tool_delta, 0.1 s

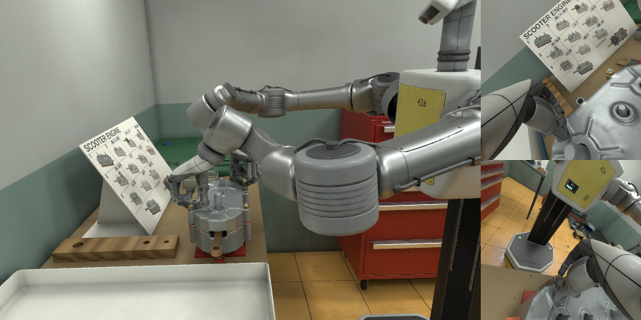R -1 350 894, 0 100 0, 92 0 -40, 1, tips 17 37 122, 19 61 125, 7 47 80, -11 44 71. L -131 350 750, 1 100 0, 98 -1 -20, 0, tips 18 -40 122, 19 -65 124, 7 -47 80, -10 -43 71. Base. Camera 1243, -1 30 96, 100 4 0

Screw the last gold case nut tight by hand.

R500500501500501498499t501507497i501494496m500500497r500500498 L499499499501499499500t500496498i500504498m500500499r500500499 B500500500
